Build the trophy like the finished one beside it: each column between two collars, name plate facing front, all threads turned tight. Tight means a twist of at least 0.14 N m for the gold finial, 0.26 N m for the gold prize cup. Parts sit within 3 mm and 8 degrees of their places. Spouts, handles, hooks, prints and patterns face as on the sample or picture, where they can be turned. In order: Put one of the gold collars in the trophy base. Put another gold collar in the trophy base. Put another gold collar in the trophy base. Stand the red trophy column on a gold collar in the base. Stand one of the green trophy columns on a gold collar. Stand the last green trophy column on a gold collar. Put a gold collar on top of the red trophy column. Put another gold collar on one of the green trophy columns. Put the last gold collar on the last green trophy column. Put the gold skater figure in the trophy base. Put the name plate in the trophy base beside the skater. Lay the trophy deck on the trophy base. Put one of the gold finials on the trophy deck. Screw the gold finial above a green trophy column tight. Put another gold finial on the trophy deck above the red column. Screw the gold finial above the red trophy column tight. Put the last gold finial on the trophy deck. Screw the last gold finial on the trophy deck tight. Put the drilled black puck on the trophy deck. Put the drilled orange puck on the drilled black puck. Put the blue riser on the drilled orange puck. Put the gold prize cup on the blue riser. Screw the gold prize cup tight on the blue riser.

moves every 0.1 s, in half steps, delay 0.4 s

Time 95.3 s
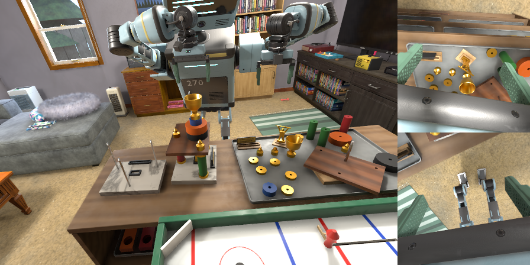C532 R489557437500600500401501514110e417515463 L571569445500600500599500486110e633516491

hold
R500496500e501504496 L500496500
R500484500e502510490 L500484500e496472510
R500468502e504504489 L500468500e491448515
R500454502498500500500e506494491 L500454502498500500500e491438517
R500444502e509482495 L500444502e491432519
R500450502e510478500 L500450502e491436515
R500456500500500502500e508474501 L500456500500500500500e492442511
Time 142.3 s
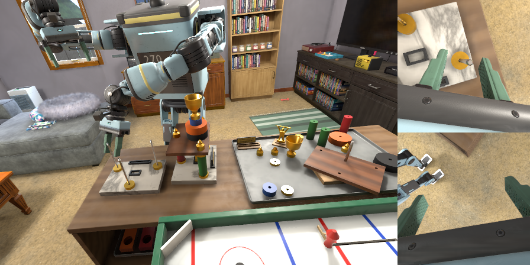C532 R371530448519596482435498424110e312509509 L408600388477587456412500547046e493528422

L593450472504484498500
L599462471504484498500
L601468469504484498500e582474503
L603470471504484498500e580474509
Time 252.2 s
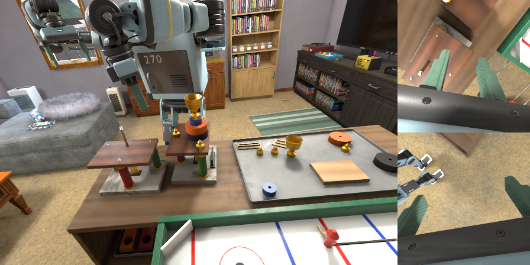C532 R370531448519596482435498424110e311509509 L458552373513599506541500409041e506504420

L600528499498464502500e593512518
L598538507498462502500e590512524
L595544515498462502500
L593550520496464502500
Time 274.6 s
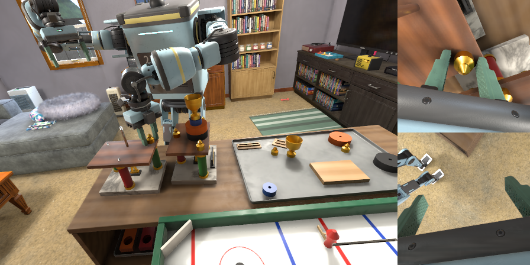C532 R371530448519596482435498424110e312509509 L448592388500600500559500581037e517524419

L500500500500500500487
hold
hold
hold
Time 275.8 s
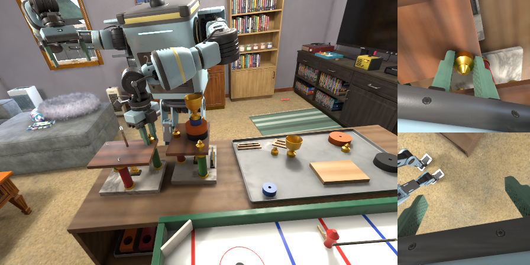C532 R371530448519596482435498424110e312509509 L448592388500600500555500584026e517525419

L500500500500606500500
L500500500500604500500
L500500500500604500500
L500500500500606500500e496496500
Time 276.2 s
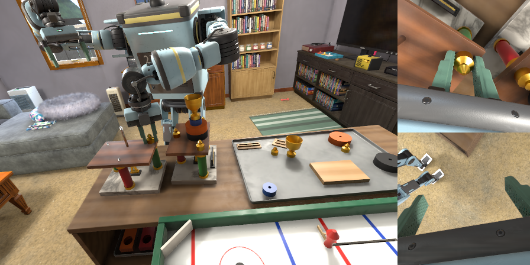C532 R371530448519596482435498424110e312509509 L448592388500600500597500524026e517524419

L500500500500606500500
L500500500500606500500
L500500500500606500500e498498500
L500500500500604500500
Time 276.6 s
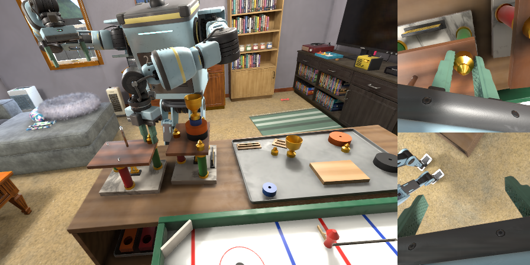C532 R371530448519596482435498424110e312509509 L448592388500600500586500449026e517524419

L500500500500604500500
L500500500500606500500e498496498
L500500500500606500500
L500500500500606500500
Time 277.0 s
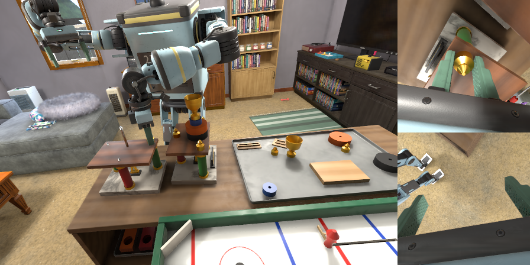C532 R371530448519596482435498424110e312509509 L448592388500600500524500403026e517523419

L500500500500604500500
L500500500500604500500e498496500
L500500500500604500500
L500500500500606500500
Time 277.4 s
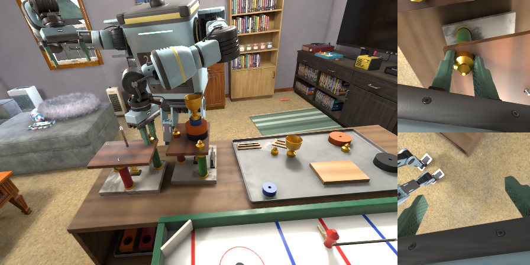C532 R371530448519596482435498424110e312509509 L448592388500600500449500414026e517523419

L500500500500606500500e500498500
L500500500500606500500
L500500500500606500500
L500500500500606500500e500496500
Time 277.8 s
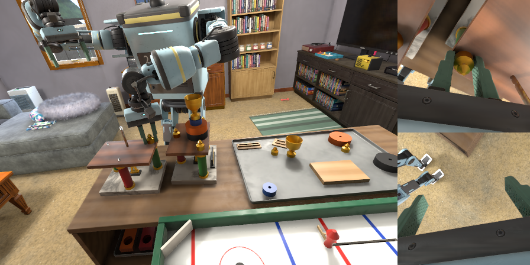C532 R371530448519596482435498424110e312509509 L448592388500600500404500474026e517523419

L500500500500600500500
L500500500500584500500
L500500500500560500500
L500500500500532500500
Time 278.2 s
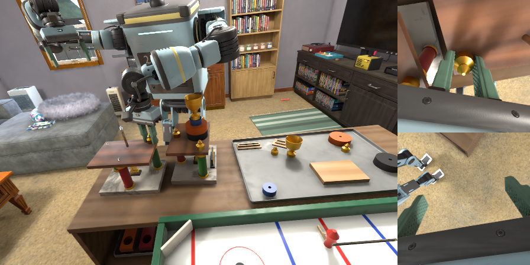C532 R371530448519596482435498424110e312509509 L448592388500600500413500550026e517523419

hold
hold
L500500500500500500511
hold
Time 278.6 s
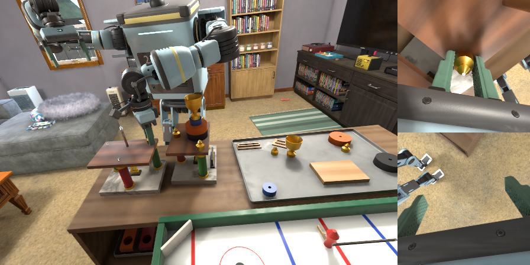C532 R371530448519596482435498424110e312509509 L448592388500600500452500587026e517523419

hold
hold
L500500500500496500500
L500500500500478500500
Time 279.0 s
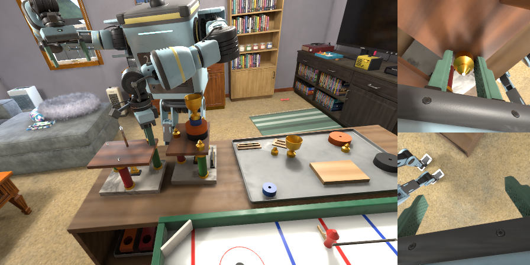C532 R371530448519596482435498424110e312509509 L448592388500600500453500588037e517523419

L500500500500456500500e500496500
L500500500500428500500
L500500500500406500500
L500502500500398500500e500498500
L500500500500396500500
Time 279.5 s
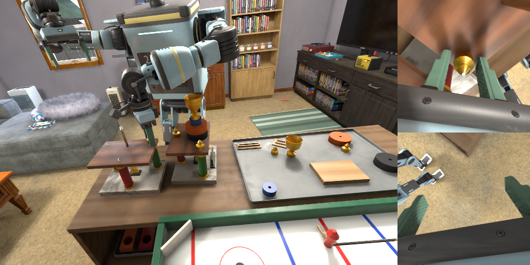C532 R371530448519596482435498424110e312509509 L448592388500600500448500585037e517523419

L498498500498394500500
L500502500500394500500
L500500500500394500500e500498500
L502500500500394500500
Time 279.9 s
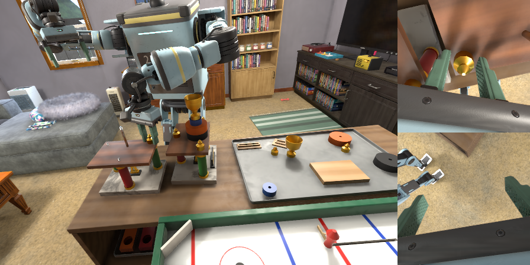C532 R371530448519596482435498424110e312509509 L448592388500600500408500538037e517523419

L500498500500396500500
L500502500500396500500e500498500
L500500500500396500500
L500498500500394500500
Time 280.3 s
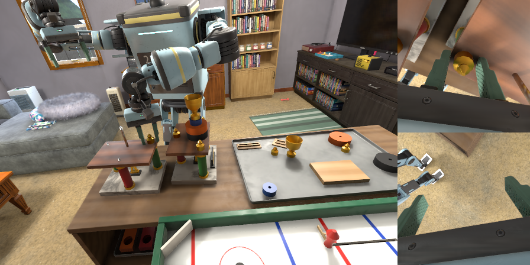C532 R371530448519596482435498424110e312509509 L448592388500600500408500461037e517523419

L500500500500394500500
L500500500500396500500e498498500
L500500500500396500500
L500500500500394500500
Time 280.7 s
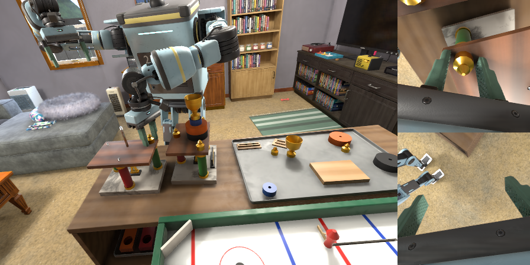C532 R371530448519596482435498424110e312509509 L448592388500600500461500408037e517523419

L500502500500394500500e500500500
L500500500500396500500
L500498500500396500500
L500500500500394500500e500500500
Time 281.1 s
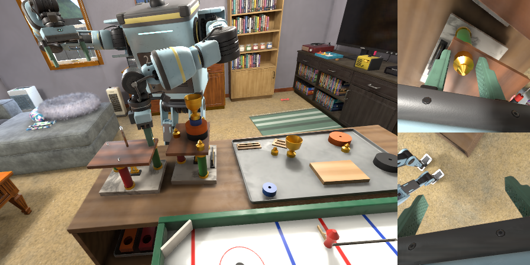C532 R371530448519596482435498424110e312509509 L448592388500600499537499407037e517523419

L500500500500394500500
L500500500500396500500
L500500500500396500500e500500500
L500500500500394500500
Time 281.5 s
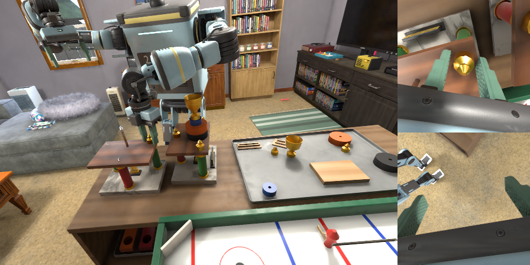C532 R371530448519596482435498424110e312509509 L448592388500600500591500460037e517524419

L500500500500394500500
L500500500500398500500e502500500
L500502500500418500500
L500500500498440500500
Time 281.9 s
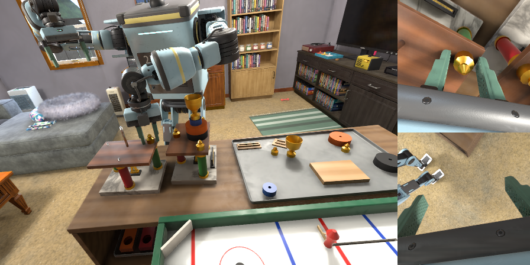C532 R371530448519596482435498424110e312509509 L448592388500600500594500535037e517524419

L500500500500468500500
L500500500500488500500
hold
L500500500500502500487
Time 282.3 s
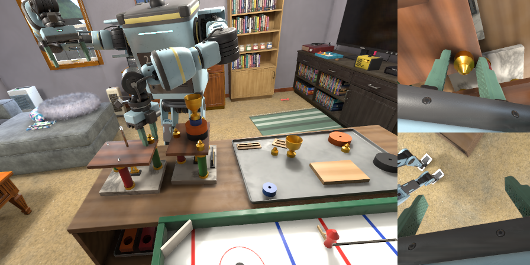C532 R371530448519596482435498424110e312509509 L448592388500600500547500588037e517524419

hold
L500500500
hold
L500500500500504500500
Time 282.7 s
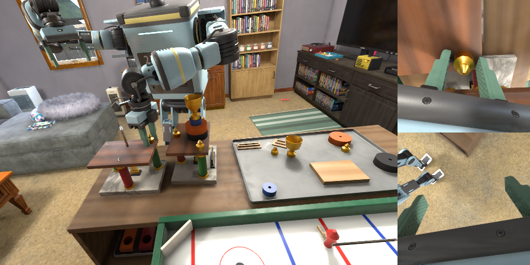C532 R371530448519596482435498424110e312509509 L448592388500600500533500594037e517525419

L500500500500522500500
L500500500500544500500
L500500500500572500500e500494500
L500500500500596500500
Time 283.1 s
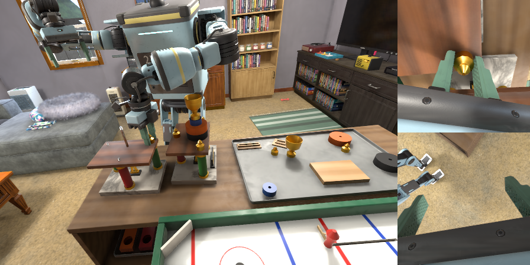C532 R371530448519596482435498424110e312509509 L448592388500600500534500594026e517525419

L500500500500606500500
L500500500500606500500e500496500
L500500500500606500500
L500500500500608500500
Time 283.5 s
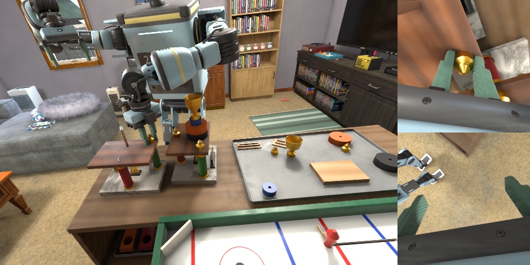C532 R371530448519596482435498424110e312509509 L448592388500600500569500573026e517524419

L500500500500608500500e500498500
L500500500500606500500
L500500500500606500500
L500500500500606500500e498496500
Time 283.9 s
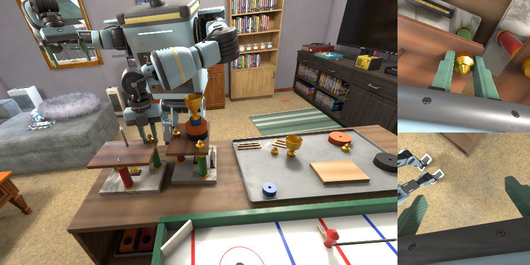C532 R371530448519596482435498424110e312509509 L448592388500600500600500502026e517524419

L500500500500608500500
L500500500500608500500
L500500500500608500500
L500500500500606500500e498496498
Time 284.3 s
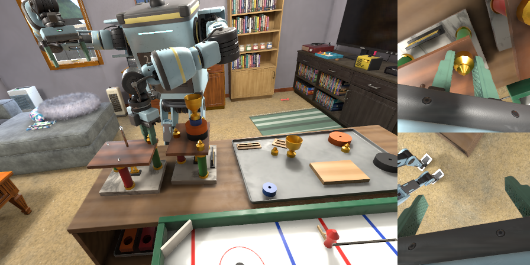C532 R371530448519596482435498424110e312509509 L448592388500600499572500431026e517524419

L500500500500606500500
L500500500500608498500
L500500500500608498500e498496500
L500500500500608500500
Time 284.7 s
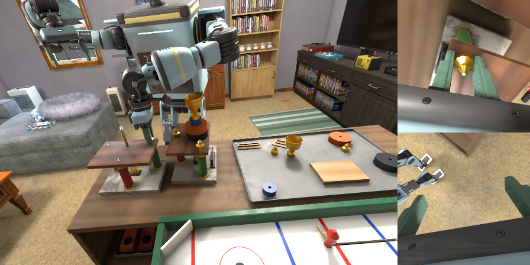C532 R371530448519596482435498424110e312509509 L448592388500600500501500400026e517524419

L500500500500606500500
L500500500500606500500e498498500
L500500500500608500500
L500500500500604500500
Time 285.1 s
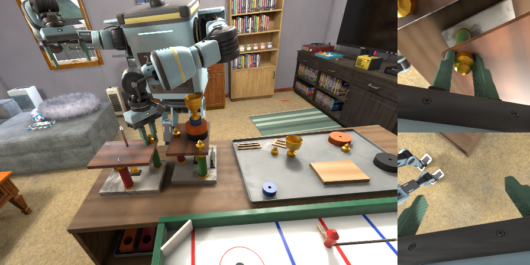C532 R371530448519596482435498424110e312509509 L448592388500600499429500429026e517523419

L500500500500584500500
L500500500500562500500e498496500
L500500500500534500500
hold
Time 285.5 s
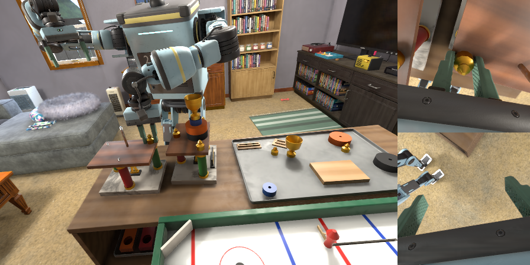C532 R371530448519596482435498424110e312509509 L448592388500600499400500501026e517523419

hold
hold
L500500500500514500500
L500500500500528500500
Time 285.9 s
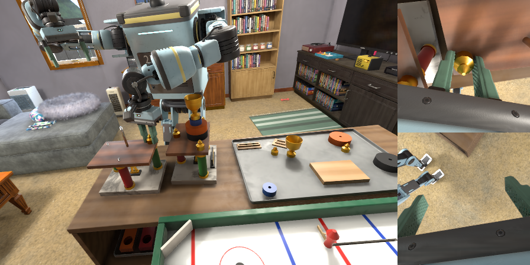C532 R371530448519596482435498424110e312509509 L448592388500600500407500538026e517523419

L500500500500532500500
L500500500500530500500
L500500500500520500500
hold
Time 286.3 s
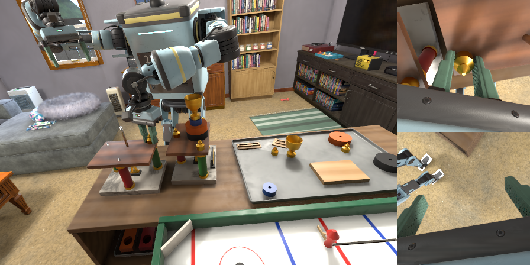C532 R371530448519596482435498424110e312509509 L448592388500600500410500544026e517523419

hold
L500500500500500500511
hold
hold
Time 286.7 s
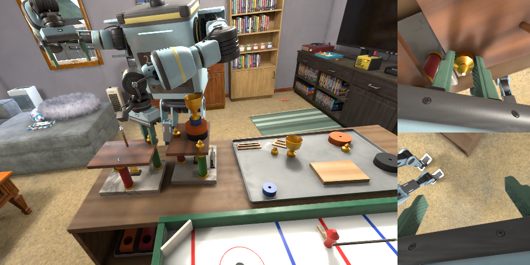C532 R371530448519596482435498424110e312509509 L448592388500600500419500559026e517523419

hold
L500500500500496500500
L500500500500476500500
L500500500500452500500
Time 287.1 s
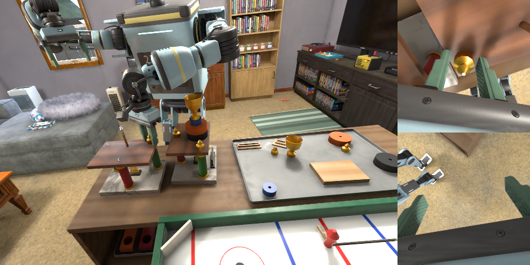C532 R371530448519596482435498424110e312509509 L448592388500600500419500559037e517523419

L500500500500424500500e498496500
L500500500500402500500
L500498500500392500500
L500502500500390500500e498498498
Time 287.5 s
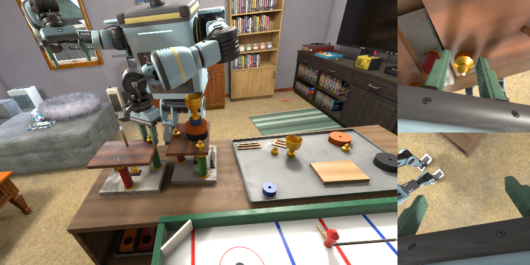C532 R371530448519596482435498424110e312509509 L448592388500600500413500549037e517523419

L500500500500390500500
L500500500500390500500
L500500500500390500500e498500500
L500500500500388500500
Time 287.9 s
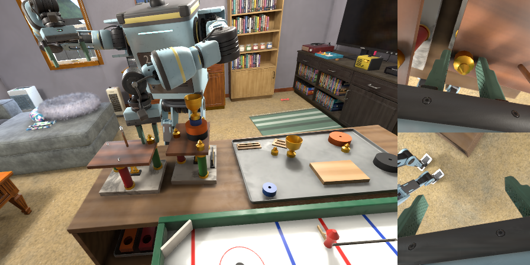C532 R371530448519596482435498424110e312509509 L448592388500600500402500480037e517523419

L500498500500388500500
L500502500500390500500e500500500
L500500500500390500500
L500498500500390500500
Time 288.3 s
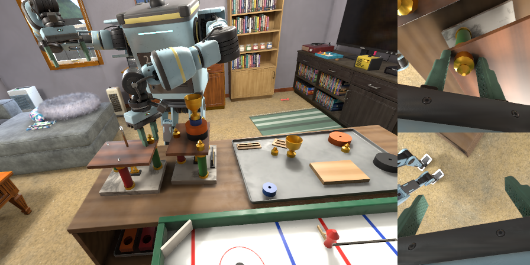C532 R371530448519596482435498424110e312509509 L448592388500600499448500415037e517523419

L500500500500388500500e500500500
L500500500500388500500
L500500500500390500500
L500502500500390500500e500500502
